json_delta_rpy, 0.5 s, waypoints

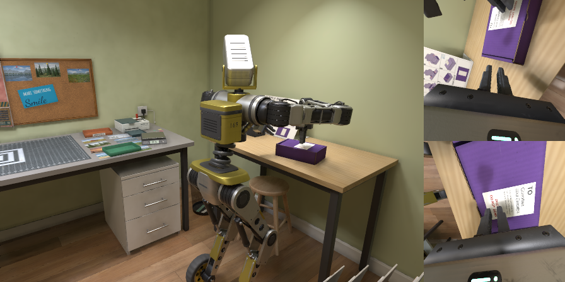R 465 -81 105, 0 0 -100, 99 17 0, 13. L 392 71 137, 77 -22 -60, -63 -11 -77, 13. Base. Camera -828 -871 531, 61 74 -29, 78 -63 1

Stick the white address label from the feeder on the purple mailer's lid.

{"right": {"position": {"x": -0.4, "y": -35.1, "z": 39.9}, "rotation": {"roll": 6.0, "pitch": 1.1, "yaw": 0.1}, "grip": 0.42}, "left": {"position": {"x": 0.2, "y": -0.1, "z": -0.1}, "grip": 0.42}, "base": {"forward": -0.1, "left": 0.0, "turn_left": 0.0}}
